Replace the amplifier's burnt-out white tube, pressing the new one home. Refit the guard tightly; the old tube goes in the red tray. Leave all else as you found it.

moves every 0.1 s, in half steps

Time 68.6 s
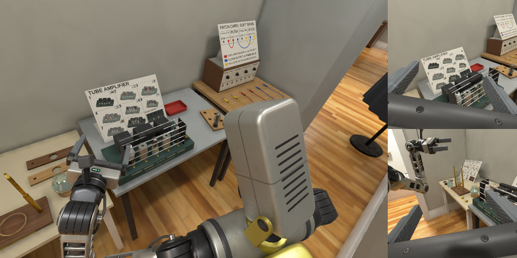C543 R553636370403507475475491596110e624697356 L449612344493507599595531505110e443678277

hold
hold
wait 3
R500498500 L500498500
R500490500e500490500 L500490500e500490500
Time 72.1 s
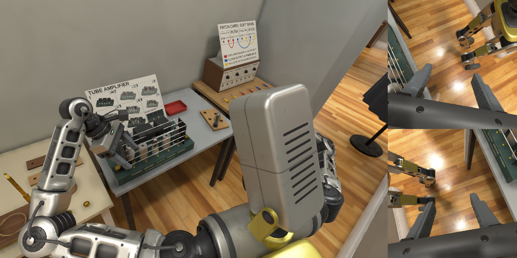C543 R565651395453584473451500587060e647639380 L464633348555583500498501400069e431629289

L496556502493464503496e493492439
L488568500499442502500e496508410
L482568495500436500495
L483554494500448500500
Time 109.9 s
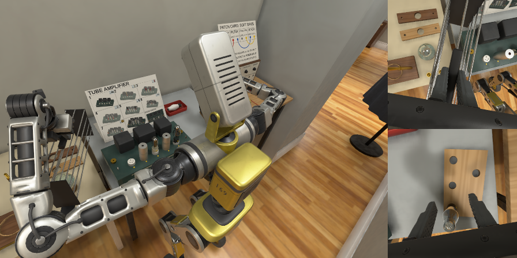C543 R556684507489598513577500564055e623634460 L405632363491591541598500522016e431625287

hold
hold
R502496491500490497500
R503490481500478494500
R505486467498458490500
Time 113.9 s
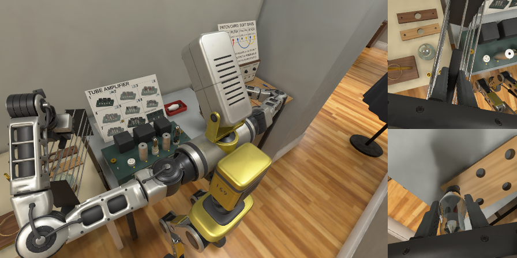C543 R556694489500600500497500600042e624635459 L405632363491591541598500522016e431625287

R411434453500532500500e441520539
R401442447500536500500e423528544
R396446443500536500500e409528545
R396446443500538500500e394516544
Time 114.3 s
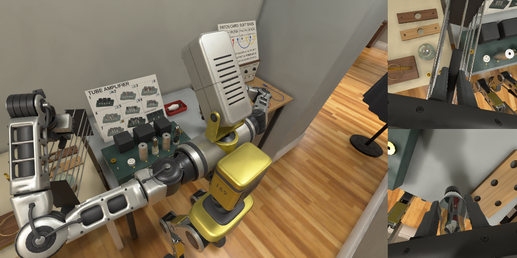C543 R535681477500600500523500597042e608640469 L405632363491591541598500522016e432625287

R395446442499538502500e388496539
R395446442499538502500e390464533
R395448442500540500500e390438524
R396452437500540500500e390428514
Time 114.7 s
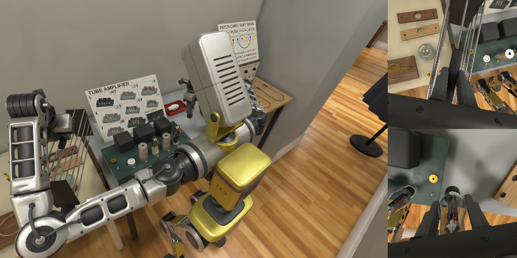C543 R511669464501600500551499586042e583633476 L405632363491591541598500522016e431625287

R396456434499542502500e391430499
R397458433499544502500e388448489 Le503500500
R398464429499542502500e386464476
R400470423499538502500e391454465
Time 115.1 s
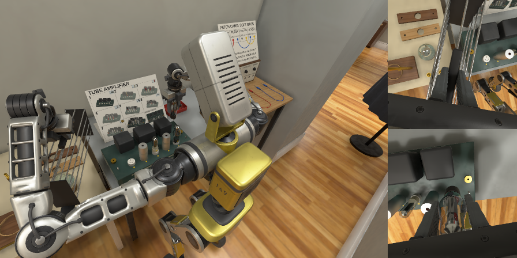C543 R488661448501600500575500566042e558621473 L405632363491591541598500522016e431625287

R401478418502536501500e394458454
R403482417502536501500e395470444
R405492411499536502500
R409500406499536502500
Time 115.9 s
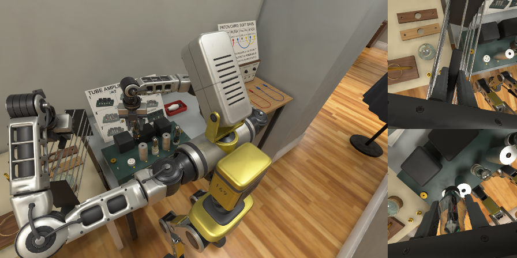C543 R449662407501600500599499512042e515613441 L405632363491591541598500522016e432625287

R458566417499546502500
R485592437500544503500
R499592467500528503500e491554492
R502576489e494554500
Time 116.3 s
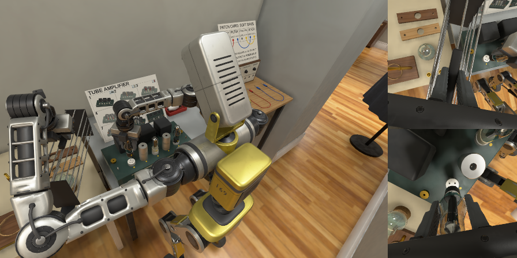C543 R446680396500600501599500486042e509622431 L405632363491591541598500522016e431625287

R501552498e500532503
R501528498
R500512500
hold
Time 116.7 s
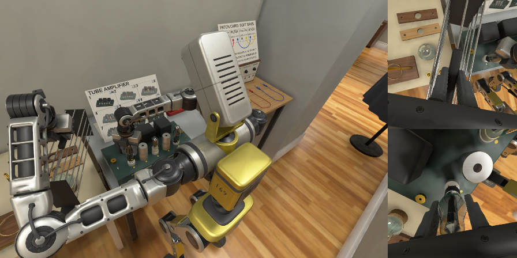C543 R446686396500600500599500486042e509627431 L405632363491591541598500522016e431625287

hold
R502498501
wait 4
R500502500
R499506502500498500500
R499508502
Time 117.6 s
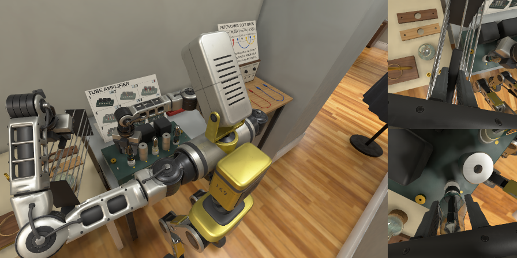C543 R446686396500600500599500487042e509627431 L405632363491591541598500522016e432625287

R500510503
R502510501
R500510500
R500510500
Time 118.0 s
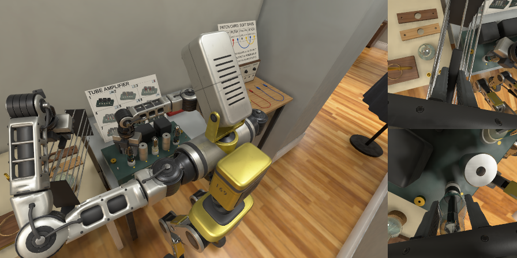C543 R446688396500600500599500487042e509628431 L405632363491591541598500522016e432625287

R500510500
R500512500
R500514500
R500514500
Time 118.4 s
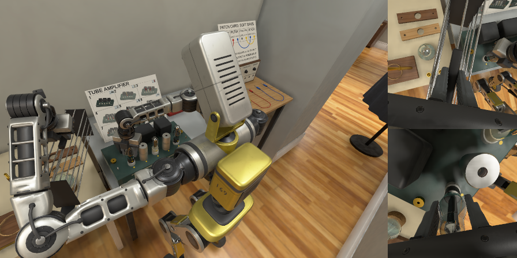C543 R446690396500600500599500487042e509629431 L405632363491591541598500522016e432625287

R500516500
R500520500
R500520500
R500518500
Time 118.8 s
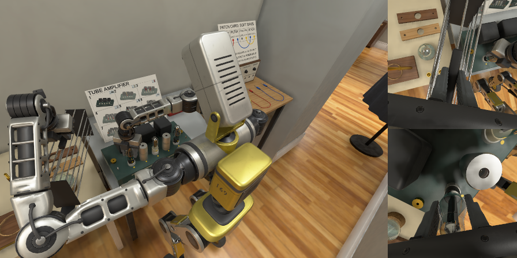C543 R446691396500600500599500487042e508630430 L405632363491591541598500522016e432625287

hold
hold
R500510500
R500504500500500500514
R500504500500500500509
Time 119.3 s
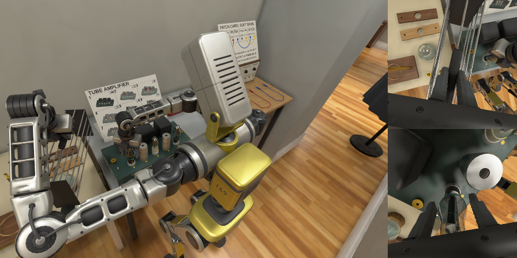C543 R445692396500600500599500488056e508630431 L405632363491591541598500522016e432625287

hold
hold
hold
hold
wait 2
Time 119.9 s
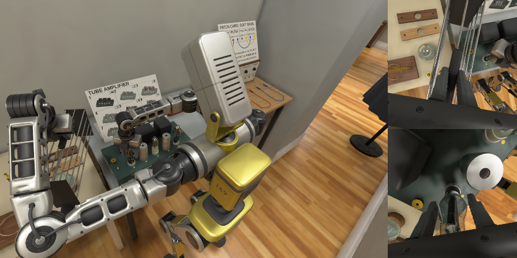C543 R445692396500600500599500487051e509630431 L405632363491591541598500522016e431625287

R500484500
R500462500
R500432500
R502408501
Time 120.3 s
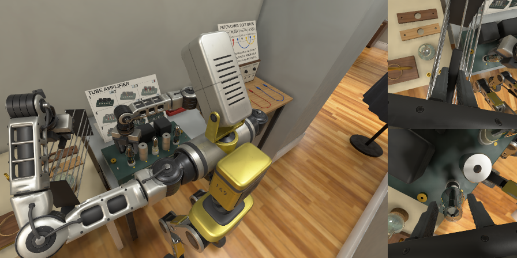C543 R445681396500600500599500487051e509626431 L405632363491591541598500522016e432625287

R505404510499490502500
R510416522496478505500
R519440540494458508500
R528462556492440512500 L502498501
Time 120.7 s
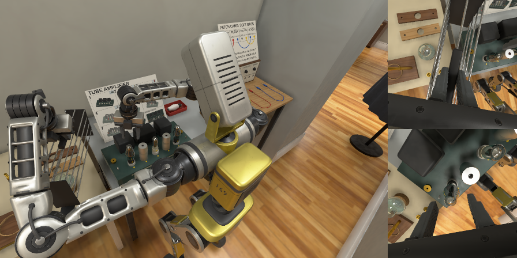C543 R448664403496600497599505511051e513617437 L405632363491591541598500522016e432625287

R538476569491432513500 L512498510500506500500
R544484577494432513503 L527498521499512502500
R550492583497432516500 L550496540499524502500
R557502588497432519494 L569496554500534500500
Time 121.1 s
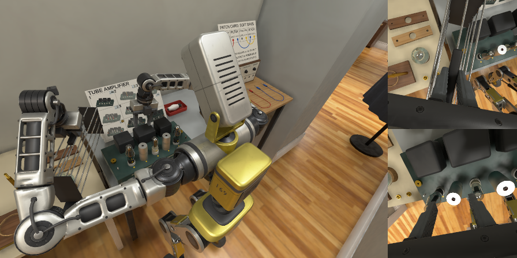C543 R459661420487598488579517559054e527619456 L413632370496591542600500508016e430625290

R560508593499432520500 L579496562501538498500e479490540
R566514596500432521495 L579496562500536500500e477488546
R570518594500434521500 L579496562502536501500e474492554
R574524595500434521500 L579498562500538500500e476488559
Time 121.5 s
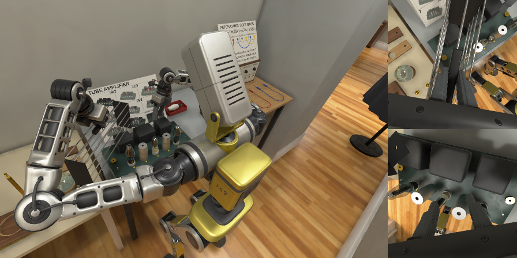C543 R473665441479596479537527589047e549627471 L430632384508591541598500480016e424623300

R578530588502434523500 L578498559500538500500e478486566
R583536579503434524500 L577496561500536500500
R586544568508434528500 L578496559501536498500
R588550560510436532503 L578498559501538498500
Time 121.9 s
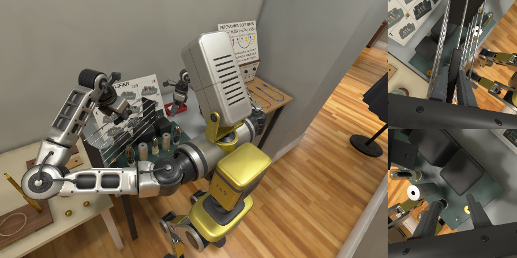C543 R492674458473592471484526595047e574636476 L448632397520591537588500452016e420620316

R590558548510438532500 L577498558500538500500
R592562540510438532496 L576496559500536500500
R595564534510436535500 L577496561503536500500
R593562530510438532500 L575500557503536500500
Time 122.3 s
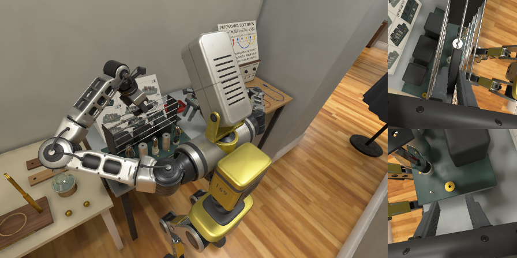C543 R513687466466586463438509578045e599642471 L465631411530591530571500429016e419618337

R571548521508454525500 L559518545500528500500
R544530514505472515500 L539536531500520500500e507508541
R520514507503486505500 L520556514
L506572502
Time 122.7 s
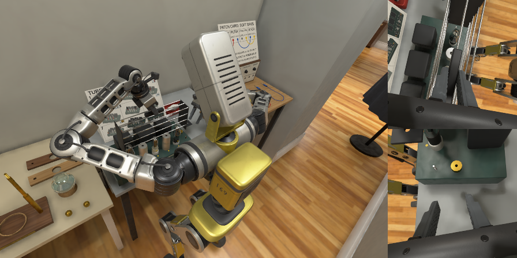C543 R521693469465584459424500565045e608643468 L473642416533591526561500421016e421621347

L498578499
R498500499500500500500 L498576499
L498568499
R500500500 L498560499
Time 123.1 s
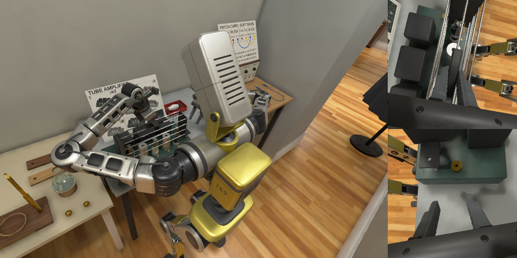C543 R521693469465584459424500565045e608643468 L472658416533591526561500421016e420630343

L498538499
L501518498
hold
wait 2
L499498502
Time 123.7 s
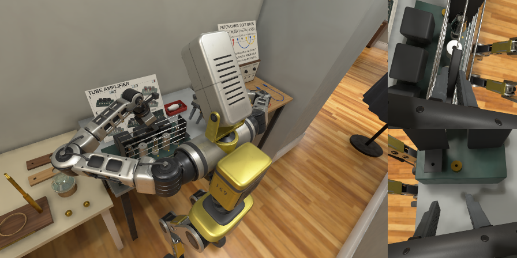C543 R521693469465584459424500565045e608643468 L472662416533591526561500421016e419633342

L499502502498502499500
L500506500
L500506500
L500506500
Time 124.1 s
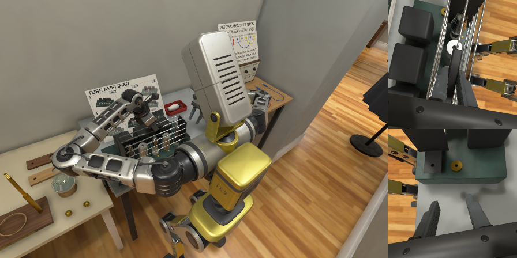C543 R521693469465584459424500565045e608643468 L472664417534591525561499420016e420633343

L500508500
L500508500
L498508499
L500506500
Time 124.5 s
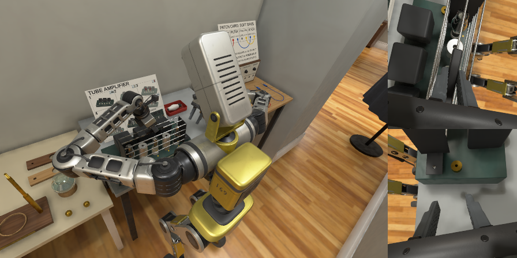C543 R521693469465584459424500565045e608643468 L472666417534591525561499421016e420635342

L500506500
L501508498
L501508498
L500506500
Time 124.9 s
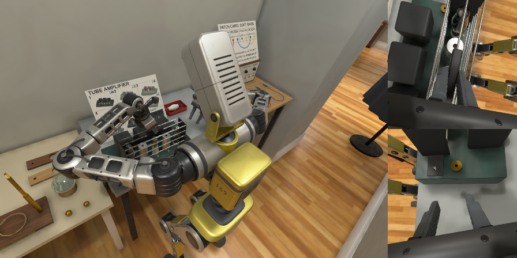C543 R521693469465584459424500565045e608643468 L472668417534591525561499421016e420636342

hold
hold
L500498500
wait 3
L500500500500500500522
hold
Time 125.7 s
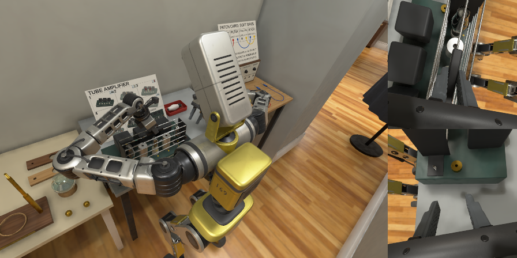C543 R521693469465584459424500565045e608643468 L472668417534591525561499421021e420636342

hold
hold
R495500496 L500498500
R483502489 L500490500
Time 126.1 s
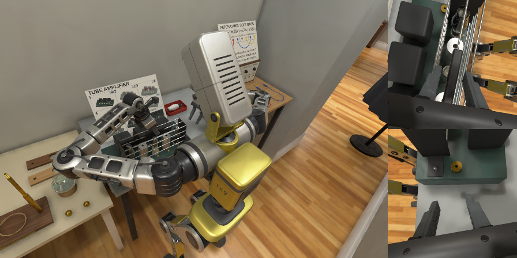C543 R520693468465584459424500565045e608643468 L472668417534591525561499421038e420636342

R473504479 L496476499
R462506473 L488456495
R458506469 L472450487501498498500
R456508468 L440468472503494497500
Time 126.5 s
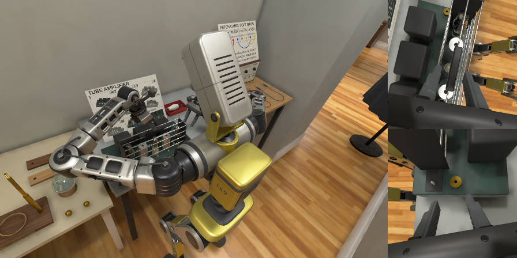C543 R512694462465584459424500565045e603646470 L468659415534590526562500421038e419632340

R459508471 L412488462503492497500
R465506473 L403496457504492495500
R474504481 L403496457504492495500
L403498457503492497500
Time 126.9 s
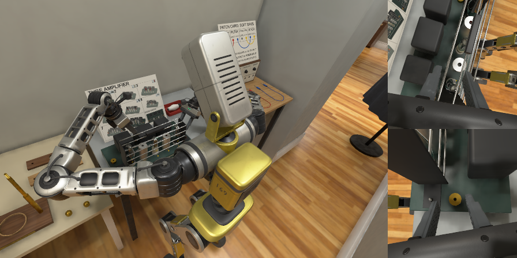C543 R505696457465584459424500565045e596648471 L446658405535588531567500426038e419633322

L404500458503492497500
R500500500 L404504458504492495500
L412520462504490495506
L432554471504490498500
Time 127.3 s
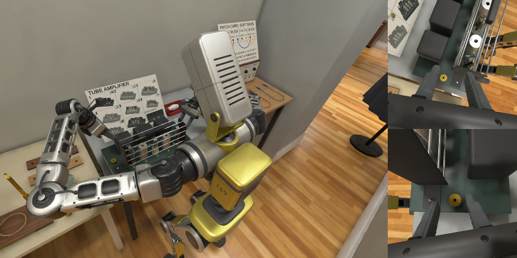C543 R505696457465584459424500565045e596648471 L426661396536586536572500430044e421633310

L457582482504492498500
L481598492503494497500e510514477
L494606500501496498500e506514487
L500606503501494498500
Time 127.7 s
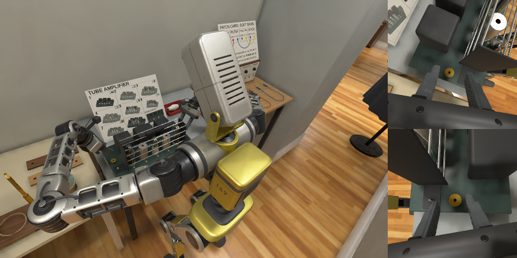C543 R505696457465584459424500565045e596648471 L423683395536585539574500433044e423637304

L502594501501494498504
L500566500503496500500
L500538500
L500516500
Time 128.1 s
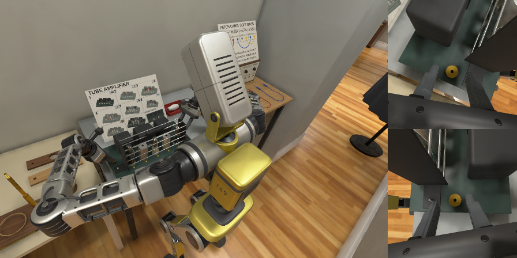C543 R505696457465584459424500565045e596648471 L423696395535584541576500435048e424640303

hold
hold
R492522494500500500493 L510520506500500500490
R483542489500500500490 L517540511500500500487
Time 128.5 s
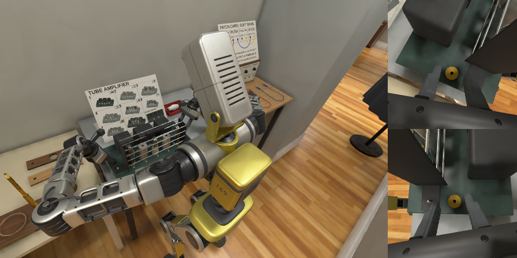C543 R504699456465584459424500565035e595649471 L424699396535584541576500435035e424641304

R485542490 L512544510
R495530496 L505532504
R501516498 L502516501
L500504500
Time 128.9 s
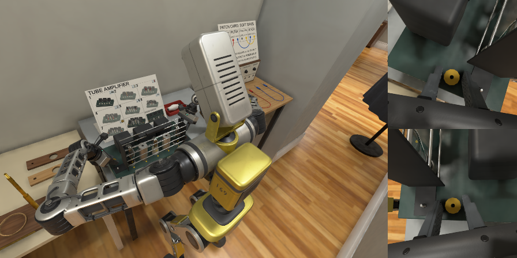C543 R503704455465584459424500565035e594652470 L425705397535584541576500435035e424644306

hold
R500500500500500500480 L500500500500500500480
hold
hold
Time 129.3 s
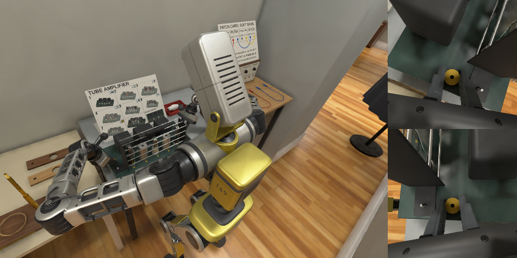C543 R503704456465584459424500565023e594652470 L425705397535584541576500435024e424644306

hold
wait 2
R500490500 L500490500
R501480498 L501480498
R509474489 L509472487
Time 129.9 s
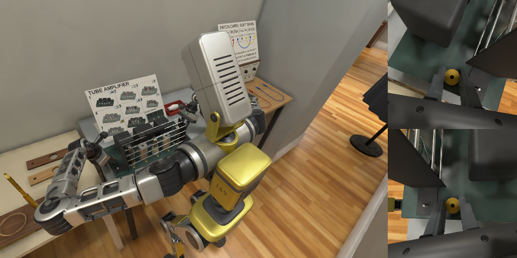C543 R503702455465584459424500565023e594651470 L426702396535584541576500435024e424643305

R519472477 L519472474
R528482464 L528482464
R534496458 L534496458
R527502465 L527502465
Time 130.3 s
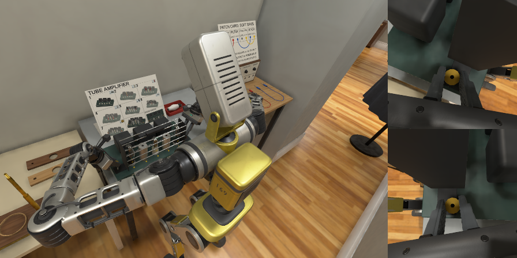C543 R509699447464584459424500565023e600649469 L432699388535584542576501435024e426639297

R515502479 L517502477
R506502490
L501502498
hold
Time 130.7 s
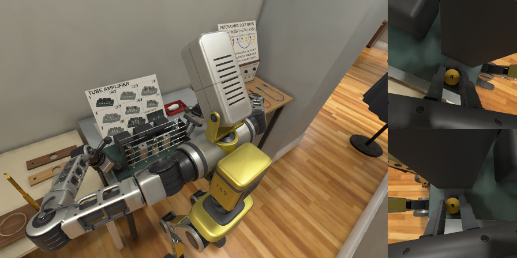C543 R510699445465584459424500565023e602649469 L433699386535584541576500435024e427637295

L500500500
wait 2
L500500500
R502502501 L500502500
R502504501 L500504500
R500508500 L500508500
R500510500 L500510500
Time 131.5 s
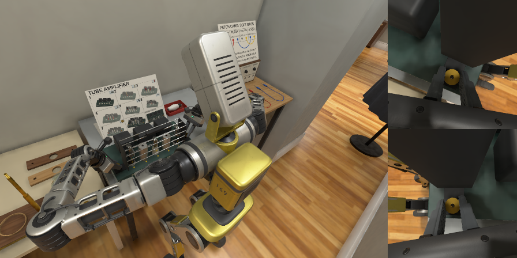C543 R511700445465584459424500565023e602649469 L433700386535584541576500435024e427638295

R500510500 L500510500
R500510500 L500510500
R500510500 L500510500
R500508500 L500508500
